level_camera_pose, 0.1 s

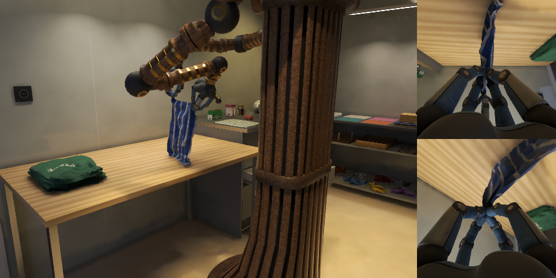R -217 130 1749, -23 95 22, -77 -4 -64, 1, tips 0 -13 174, 12 1 173, 0 8 171, -8 -2 171. L -74 185 1598, -45 78 44, -10 44 -89, 0, tips 0 7 181, 14 -5 181, 2 -11 182, -11 1 184. Base. Camera 1319, 0 22 98, 100 0 0
R446533687477595522423496436001t500500500i500500500m500500500r500500500 L482546649455578544490544411000t500500500i500500500m500500500r500500500 B500500500

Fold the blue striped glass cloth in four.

R449532690477595522430500429000t500521485i470499477m500473479r527502479 L485545652456579543491544410000t500464472i449505457m498553454r559499453
